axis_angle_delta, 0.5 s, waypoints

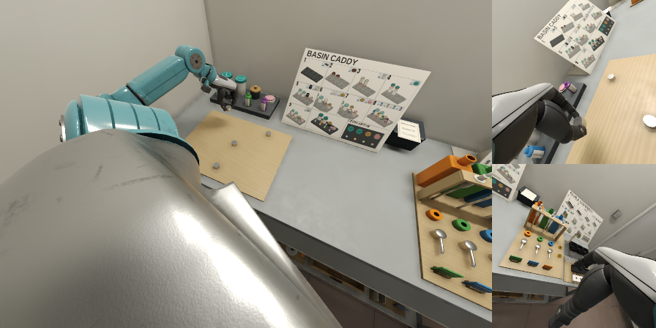R 461 -391 261, 0 -1 -100, 100 0 0, 96, tips 15 -12 123, 21 106 124, 4 106 125. L 373 574 119, 0 0 -100, -100 1 0, 10, tips 15 -28 125, 15 -62 126, 6 -44 63. Base. Camera 106 59 538, 32 47 -82, 83 -56 0

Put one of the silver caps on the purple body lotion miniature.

right position: 0.0 0.0 0.0
left position: 3.8 -0.2 2.5; rotation: 0.17 -0.98 -0.12 0.2; gripper: 0.0; thumb: 0.1 -0.8 -0.2; index: 0.1 0.9 -0.2; middle: 0.0 0.0 -0.1
base: 0.0 0.0 0.0
